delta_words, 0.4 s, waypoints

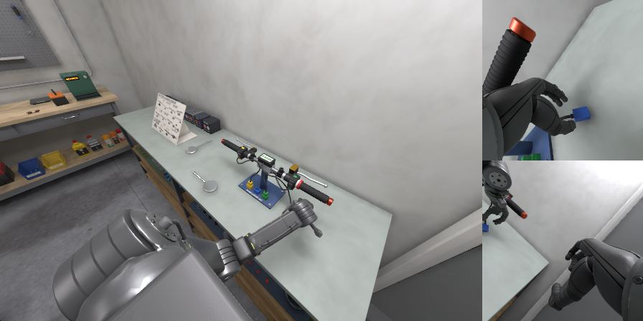R 385 533 15, 30 77 56, 37 -64 67, 31, tips 12 9 91, 13 69 91, 5 36 62, -8 34 55, -18 32 50. L 261 632 389, -8 97 21, -69 10 -72, 36, tips 12 -15 104, 20 -64 106, 5 -63 105, -8 -34 55, -18 -33 49. Base. Head 43 40. Camera 692, 0 64 77, 100 0 0

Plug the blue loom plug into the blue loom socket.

R right 0 tipaway 0 close 1t500500500i500500500m500500500l500500500 L left 3 down 30 away 7 tipaway 0 open 1t500500500i500500500m500500500r500500499l500500500 B500500500
